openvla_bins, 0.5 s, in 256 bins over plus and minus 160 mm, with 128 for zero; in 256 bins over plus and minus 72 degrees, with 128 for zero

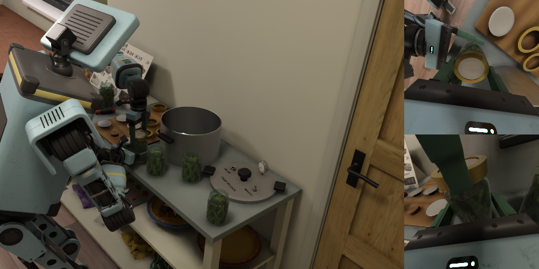R -269 63 1947, 55 -18 82, 81 36 -47, 86. L -267 0 1908, -6 87 49, 47 -40 78, 72. Base. Camera 1082, 7 -87 -49

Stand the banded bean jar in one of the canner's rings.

128 128 128 128 128 128 198 130 98 111 130 107 116 147 128 128 128
